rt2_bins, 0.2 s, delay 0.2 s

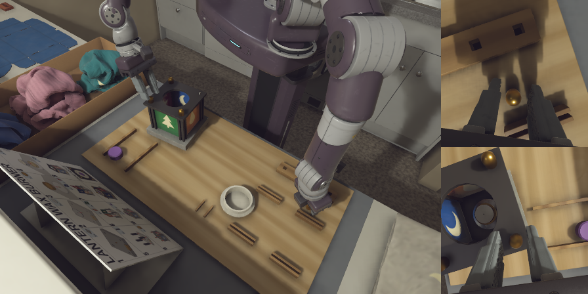R 393 -10 186, -12 32 -94, 94 35 0, 30. L 144 484 28, -34 5 -94, 17 99 -1, 34. Base. Camera 595 617 720, -39 -50 -78, -83 56 6

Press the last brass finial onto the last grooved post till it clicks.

0 127 92 134 118 123 128 175 128 128 128 128 128 128 234 128 128 128
